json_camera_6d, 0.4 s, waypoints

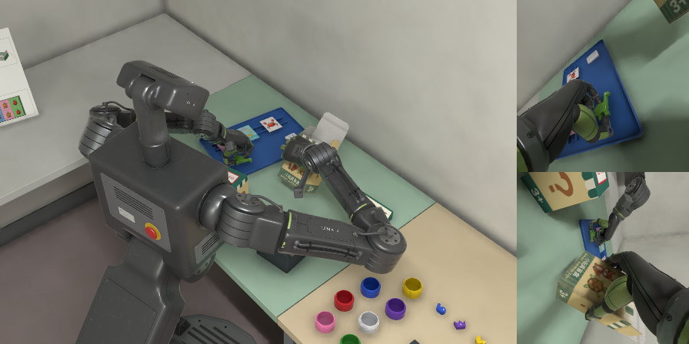R 128 -25 1852, 34 21 92, -82 -42 40, 96, tips 15 -12 123, 21 105 124, 4 101 126, -13 99 122, -28 105 102. L -61 -32 2043, 2 72 69, -79 44 -44, 15, tips 18 -26 107, 17 -67 108, 6 -45 63, -10 -41 57, -22 -41 52. Base. Camera 1396, -2 -72 -69
{"right": {"position": [0.128, -0.025, 1.852], "rotation": [-0.467, 0.884, -0.024, -0.816, -0.420, 0.397], "gripper": 0.096, "thumb": [0.015, -0.012, 0.123], "index": [0.021, 0.105, 0.124], "middle": [0.004, 0.101, 0.126], "ring": [-0.013, 0.099, 0.122], "little": [-0.028, 0.105, 0.102]}, "left": {"position": [-0.061, -0.032, 2.043], "rotation": [0.617, 0.533, -0.579, -0.786, 0.438, -0.436], "gripper": 0.015, "thumb": [0.018, -0.026, 0.107], "index": [0.017, -0.067, 0.108], "middle": [0.006, -0.045, 0.063], "ring": [-0.010, -0.041, 0.057], "little": [-0.022, -0.041, 0.052]}, "base": [0.000, 0.000, 0.000]}

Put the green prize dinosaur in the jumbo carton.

{"right": {"position": [0.128, -0.025, 1.852], "rotation": [-0.467, 0.884, -0.024, -0.815, -0.420, 0.398], "gripper": 0.085, "thumb": [0.015, -0.001, 0.126], "index": [0.021, 0.098, 0.126], "middle": [0.004, 0.094, 0.126], "ring": [-0.013, 0.096, 0.123], "little": [-0.028, 0.105, 0.102]}, "left": {"position": [-0.050, -0.062, 2.009], "rotation": [0.618, 0.528, -0.583, -0.785, 0.447, -0.429], "gripper": 0.000, "thumb": [0.017, -0.031, 0.104], "index": [0.018, -0.059, 0.105], "middle": [0.006, -0.045, 0.063], "ring": [-0.011, -0.041, 0.057], "little": [-0.022, -0.042, 0.051]}, "base": [0.000, 0.000, 0.001]}
